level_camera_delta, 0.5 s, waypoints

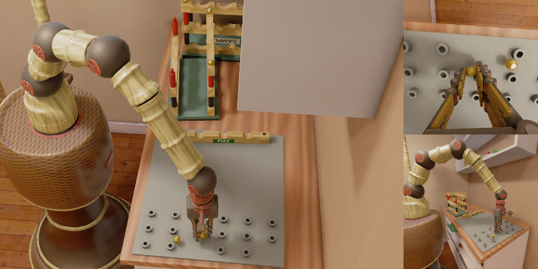R -6 1436 836, 0 100 0, -100 0 -1, 20. Base. Camera 1484, 0 76 65, 100 1 0

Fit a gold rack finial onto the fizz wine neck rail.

R500484500500500500480 B500499500
